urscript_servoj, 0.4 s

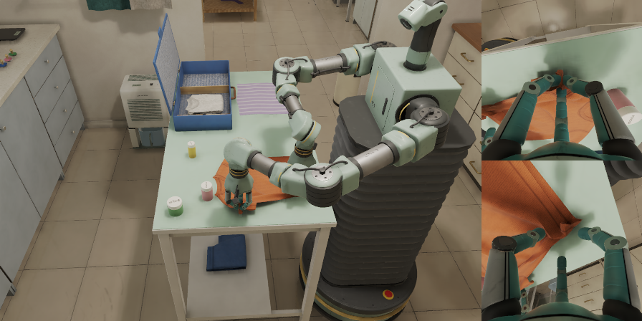R joints 88 -6 -100 97 -122 96 138, 372 128 894, 0 0 -100, -44 90 0, 59, tips 0 -38 147, 33 19 147, -33 19 147. L joints 81 31 -89 77 -128 102 36, 584 204 882, 0 0 -100, 93 37 -1, 2, tips 0 9 148, 8 -4 148, -8 -5 149. Torso joints 376. Base. Camera 601 1084 1855, -2 -75 -66, -100 3 -1
servoj([1.5416, -0.1098, -1.7536, 1.6889, -2.1314, 1.6740, 2.4165]) # right
rq_move(148) # right
set_thumb([0.000, -0.038, 0.147]) # right
set_index([0.033, 0.019, 0.147]) # right
set_middle([-0.033, 0.019, 0.147]) # right
servoj([1.4203, 0.5471, -1.5545, 1.3470, -2.2384, 1.7832, 0.6279]) # left
rq_move(251) # left
set_thumb([0.000, 0.009, 0.148]) # left
set_index([0.008, -0.004, 0.148]) # left
set_middle([-0.008, -0.005, 0.149]) # left
set_torso([0.376])
set_base([0.000, 0.000, 0.0000])

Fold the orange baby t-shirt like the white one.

servoj([1.5414, -0.1090, -1.7538, 1.6932, -2.1332, 1.6739, 2.4202]) # right
set_thumb([0.000, -0.038, 0.146]) # right
servoj([1.4439, 0.5502, -1.5567, 1.3607, -2.2364, 1.8049, 0.6275]) # left
rq_move(169) # left
set_thumb([0.000, -0.024, 0.124]) # left
set_index([-0.030, 0.018, 0.110]) # left
set_middle([0.033, 0.018, 0.108]) # left
set_base([0.000, 0.000, -0.0003])
